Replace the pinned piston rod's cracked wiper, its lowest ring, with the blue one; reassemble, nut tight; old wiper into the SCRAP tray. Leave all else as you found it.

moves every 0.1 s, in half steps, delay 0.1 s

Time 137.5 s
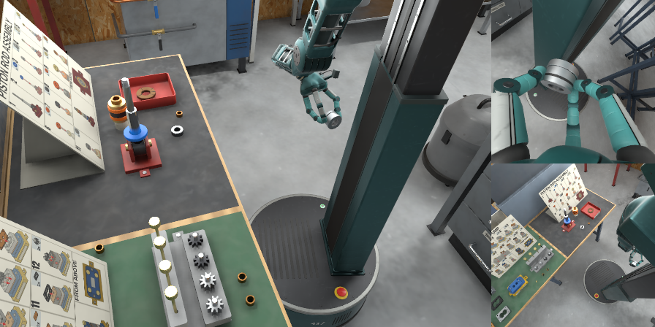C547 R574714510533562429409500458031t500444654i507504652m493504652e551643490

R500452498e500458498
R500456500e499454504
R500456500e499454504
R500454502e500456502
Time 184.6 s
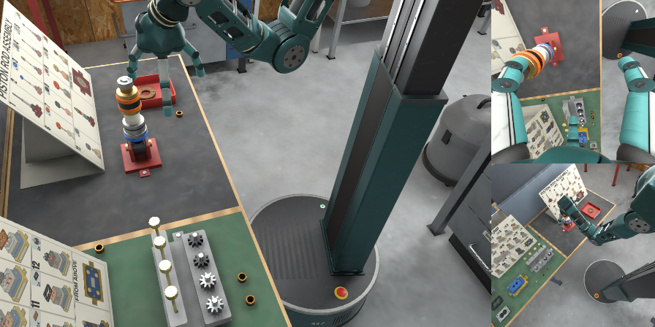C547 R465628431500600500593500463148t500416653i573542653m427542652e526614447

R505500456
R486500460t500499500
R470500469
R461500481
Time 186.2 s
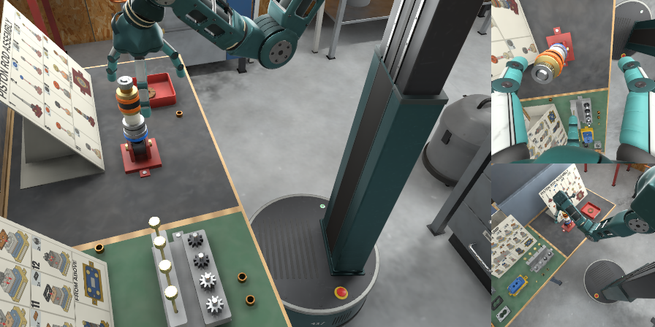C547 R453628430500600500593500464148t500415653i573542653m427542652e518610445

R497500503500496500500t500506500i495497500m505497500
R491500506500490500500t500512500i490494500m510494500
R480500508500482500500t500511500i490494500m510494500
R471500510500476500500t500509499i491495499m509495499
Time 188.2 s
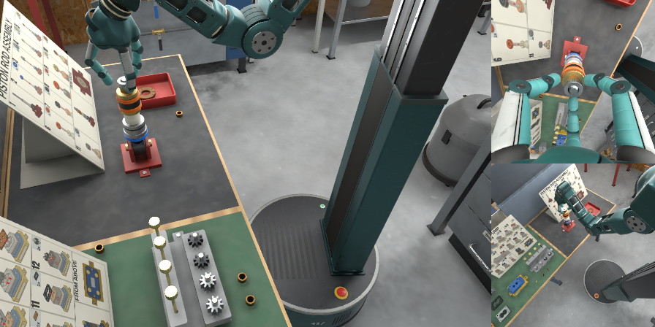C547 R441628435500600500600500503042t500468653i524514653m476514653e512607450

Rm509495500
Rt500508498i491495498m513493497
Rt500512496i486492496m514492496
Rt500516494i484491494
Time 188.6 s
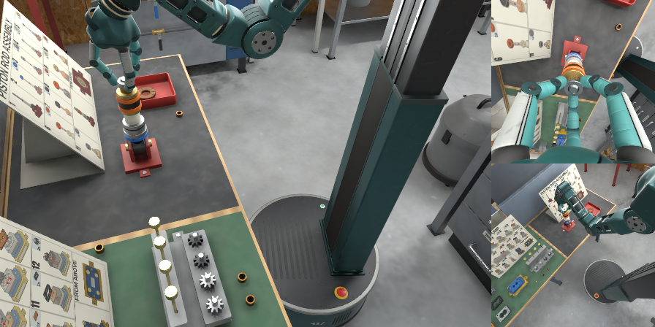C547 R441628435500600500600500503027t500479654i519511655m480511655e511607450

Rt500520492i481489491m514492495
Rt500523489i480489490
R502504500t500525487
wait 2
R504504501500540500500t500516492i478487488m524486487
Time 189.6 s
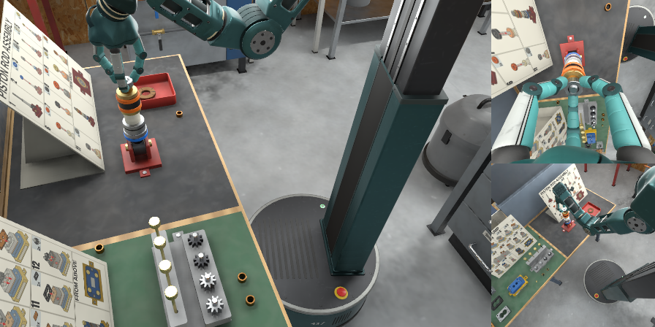C547 R441628435501600499591499458024t500481654i517510655m481511655e510605446

R500502498502596500500i456474460
R498502500502560500500
R498502500502524500500
hold
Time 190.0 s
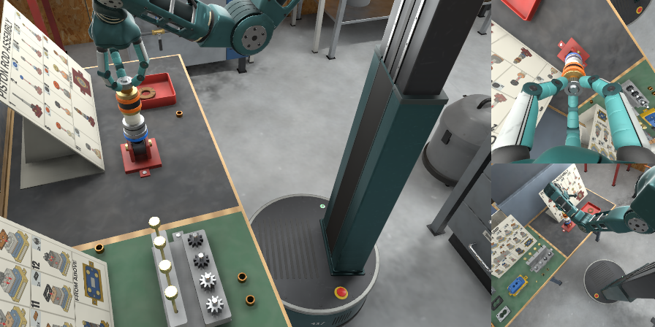C547 R441628435500600500548500412024t500481654i518510654m481511655e505600442

hold
Rt500530483i464479473m537478473
Rt500511496i486492494m514492494
Rt500499500i500500501m500500501
Rt500499500i501500500m499500500
Rt500499499i501500499m499501499
Rt500499499i501501499m499501499
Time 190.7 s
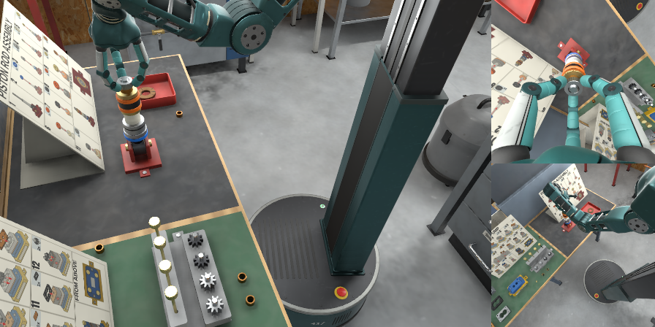C547 R441628435500600500546500411029t500479654i520511656m479512656e504599442

Rt500496499i504502499m497502499
Rt500491499i507504498m494504498
Rt500493499i506504497m496503498
Ri503502499m498501499
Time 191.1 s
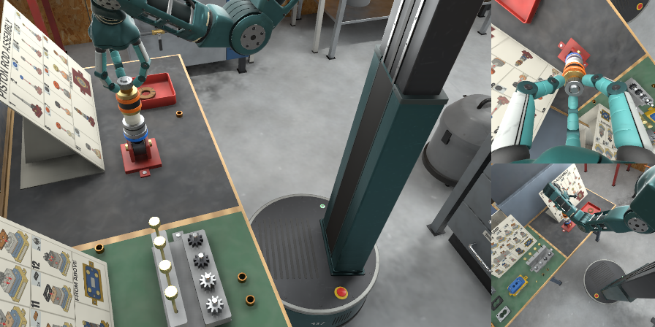C547 R441628435500600500546500411037t500474653i523514654m476514654e504599442

Ri500500499
Rt500501500i499499500
R500500500500494500500
R500500500500458500500
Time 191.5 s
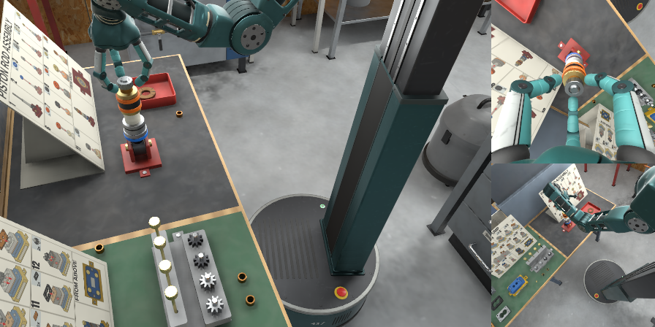C547 R441628435500600500548500412042t500471652i526515652m474515653e504600442

R500500500498420498500
R502500500500402500500
R502498500500398502500
R502500502500398500500
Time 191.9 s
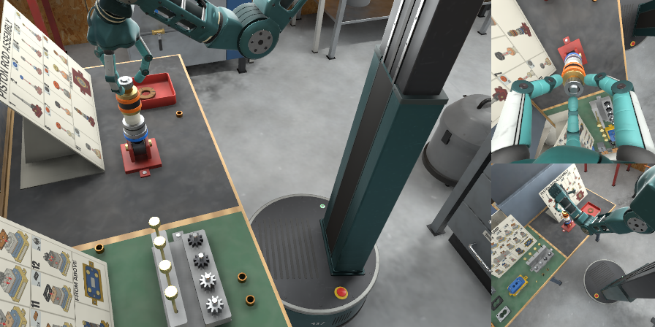C547 R441628435500600500591500459042t500471652i525515652m474515653e510605446

R500500502500406500500
R498500502500442502500
R498500500498478502500
hold
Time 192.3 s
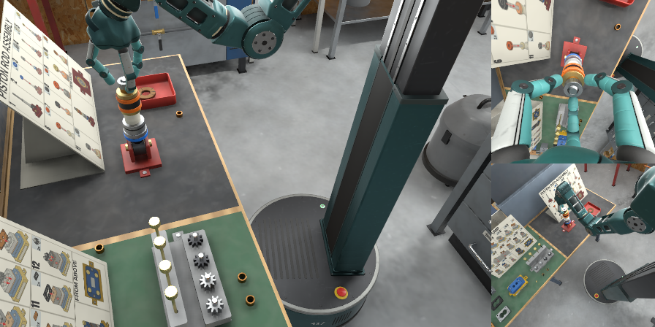C547 R441628435500600500600500503042t500471652i525515652m474515653e512607450

hold
R502500500
hold
Rt500505500i496498500m505497499
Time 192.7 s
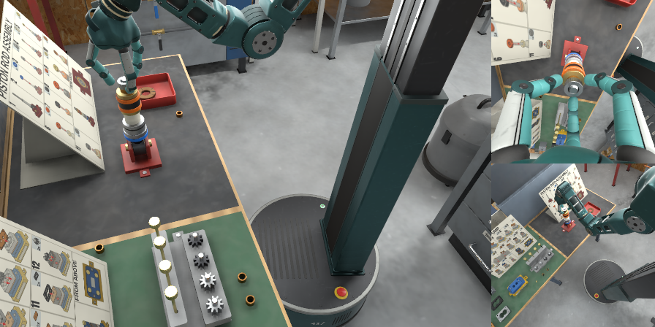C547 R441628435500600500600500503042t500471652i525515652m474515653e512607450

hold
Rt500505500i496498500m505497500
Rt500505500i496498500m504498500
Rt500505500i496498500m501499500
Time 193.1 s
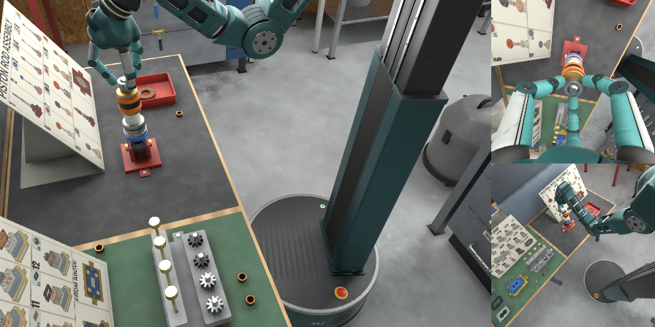C547 R441628435500600500600500503032t500477653i522512652m479512653e512607450

Rt500501500i496498500m499500500
Ri496498500
Rt500514494i485491492m517490492
Rt500524488i474485483m530483482
Rt500526486i472484480m531482480
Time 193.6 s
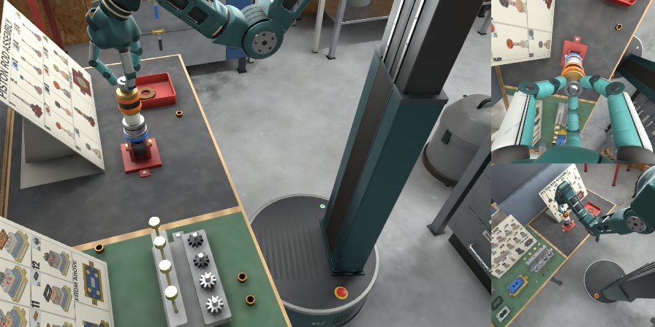C547 R441628435500600500600500503026t500480653i518510652m480511652e512607450

R500500500500522500500
R500500500500562498500
R500500500500590498500
R500498500502602500500t500526485i471483479m531482478
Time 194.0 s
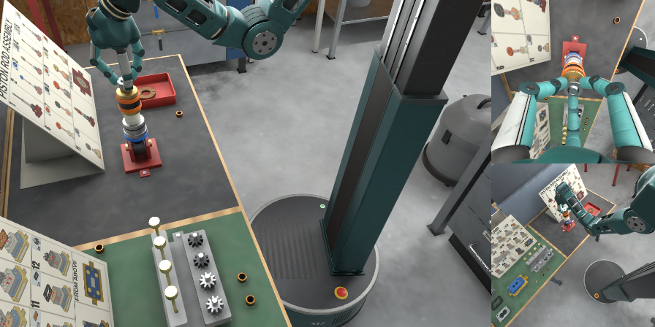C547 R441628435500600499599500483024t500480652i517510652m481511652e511606449

R500498500502602500500t500529483i468481475m534480475
R498498500500602500500t500532480i465479471m537478470
R498498500500580500500t500533478i463478468m539477468
R498498500502540500500t500532479
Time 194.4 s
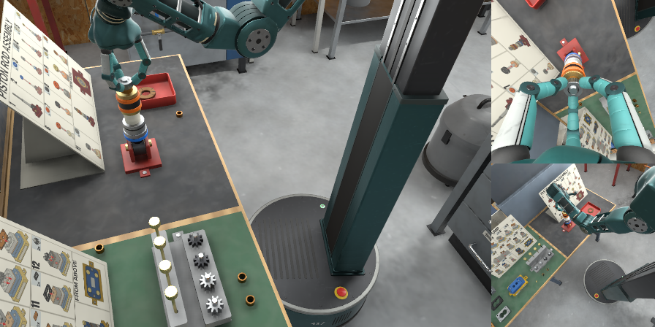C547 R441628435500600499561499421024t500481652i517510652m481511652e506601443

hold
hold
Rt500525486i470482479m531482479
Rt500509496i489493495m512493495
Rt500499500i500500501m500500501
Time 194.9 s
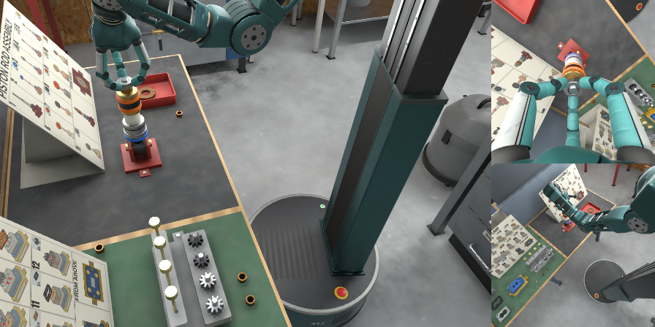C547 R441628435500600500546500411024t500481652i517510652m481511652e504600442

Rt500499500i501500500m499500500
Rt500499499i501500499m499501499
Rt500499499i501501499m499501499
Rt500494500i504502499m496503500
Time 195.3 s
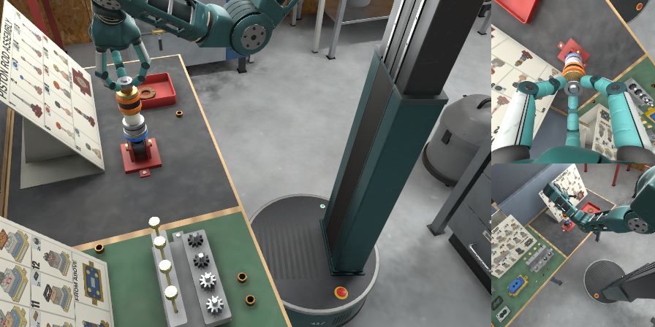C547 R441628435500600500546500411030t500478652i520512653m479512652e504599442

Rt500494501i505503500m495503500
Rt500495501m497502500
Ri502501500
R500500500500494500500
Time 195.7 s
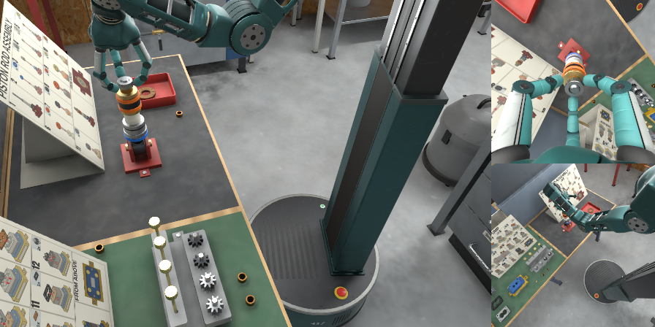C547 R441628435500600500547500411040t500473652i525514652m475515652e504599442

R500500500500458500500
R500500500498422500500
R502500500500402500500
R502500500500398500500
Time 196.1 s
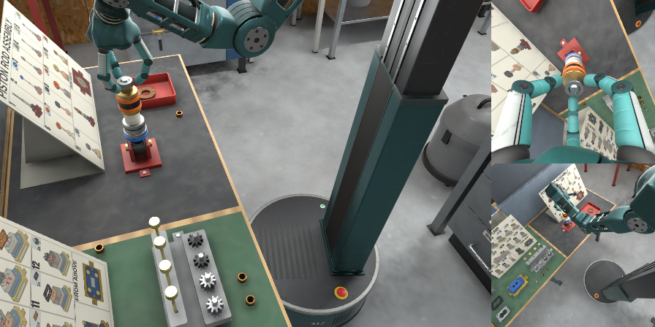C547 R441628435500600500570500428041t500472653i525514652m475515652e507602443

R502500502500398500500
R500500502500406500500
R498500500500440502500
hold
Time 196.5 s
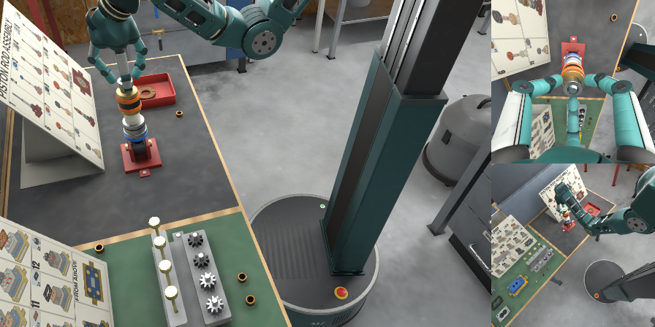C547 R441628435500600501600500493041t500472653i525514652m475515652e511606449

R500500500
hold
hold
hold
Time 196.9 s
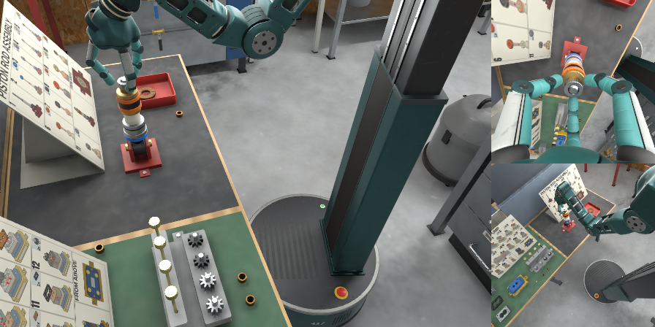C547 R441628435500600500600500503041t500472653i525514652m475515652e512607450

Rt500505500i496498500m504498500
hold
Rt500505500m504498500
Rt500505500i496498500m504498500
Rt500505500m504498500
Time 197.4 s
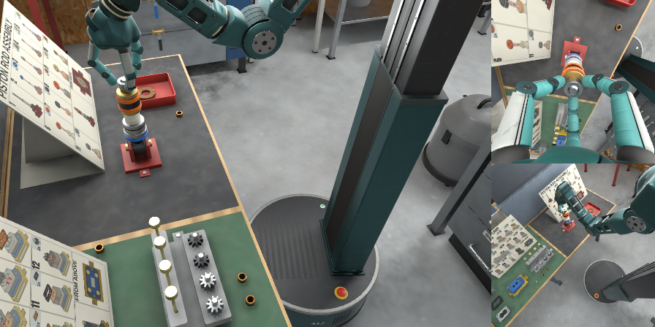C547 R441628435500600500600500503033t500477653i522513652m478513652e512607450

Rt500505500i496498500m499500500
Rt500500499i496498500
Rt500513494i485492493m517490492
Rt500523487i474485483m530483482
Rt500526486i472484480m531482479
